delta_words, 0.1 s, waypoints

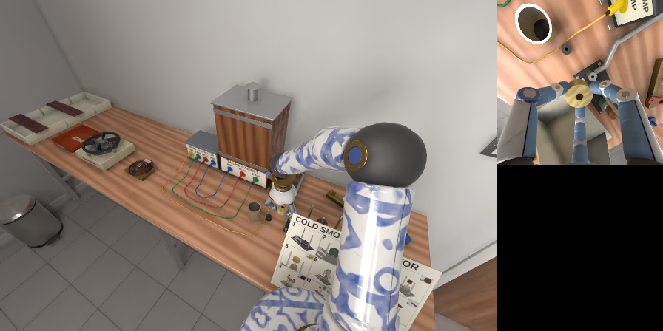R 131 663 471, 13 99 11, 99 -13 1, 35, tips 0 -27 146, 21 12 146, -22 13 146. Base. Camera 1609, 0 69 73, 100 0 0

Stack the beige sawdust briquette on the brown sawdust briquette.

R right 29 up 42 away 7 tipright 1 close 14t500507498i490494496m509495496 B500500500
